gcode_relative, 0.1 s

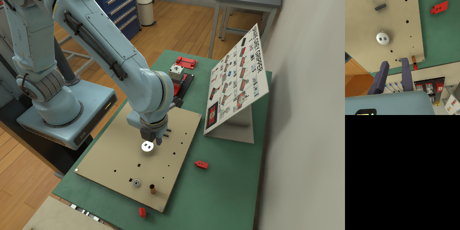R 553 -57 140, 0 0 -100, 100 -9 0, 30. Base. Camera 712 -303 602, -26 58 -77, 92 38 -2

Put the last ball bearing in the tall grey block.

G91 G1 X-6.1 Y-22.5 Z-3.0 A-0.2 B0.0 C1.4 S30.0
